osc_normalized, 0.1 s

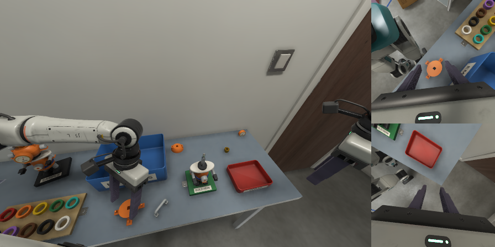R 421 -320 178, 0 0 -100, 71 -70 0, 45. L 240 244 73, -38 12 -92, 31 95 0, 79. Base. Head 13 40. Camera 153 19 529, 75 17 -64, 23 -97 0

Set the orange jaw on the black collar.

[0.000, 0.000, 0.000, 0.000, 0.000, 0.000, 0.30, 0.006, 0.002, -0.044, 0.000, 0.000, 0.000, -0.24, 0.000, 0.000, 0.000, 0.000, 0.000]
